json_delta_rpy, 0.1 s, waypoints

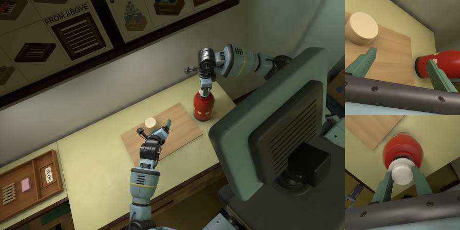R 577 -156 1047, -1 0 -100, 79 -61 0, 38. L 611 112 943, 56 -64 -54, -34 -76 55, 96. Base. Camera 177 263 1853, 43 -23 -87, -62 -78 -10

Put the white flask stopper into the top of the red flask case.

{"right": {"position": {"x": 0.8, "y": 0.3, "z": -12.8}, "rotation": {"roll": 0.7, "pitch": -0.3, "yaw": -0.1}, "grip": 0.25}, "left": {"position": {"x": 19.1, "y": 18.4, "z": -16.8}, "rotation": {"roll": 10.6, "pitch": -5.4, "yaw": -4.3}}, "base": {"forward": 0.4, "left": -0.4, "turn_left": 0.0}}
